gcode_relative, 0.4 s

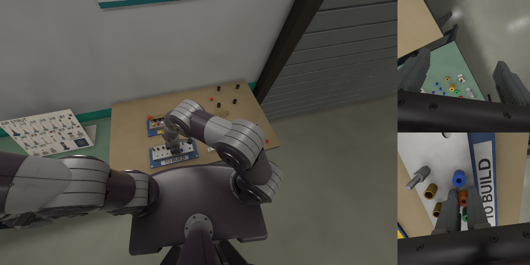R 316 99 56, 0 0 -100, -99 -14 0, 15. L 56 484 309, 0 -1 -100, -89 45 -1, 94. Base. Camera 4 -3 869, 46 -5 -89, -9 -100 0

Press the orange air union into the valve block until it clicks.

T1 G91 G1 X0.0 Y0.0 Z0.0 A0.0 B0.0 C0.0 S31.7
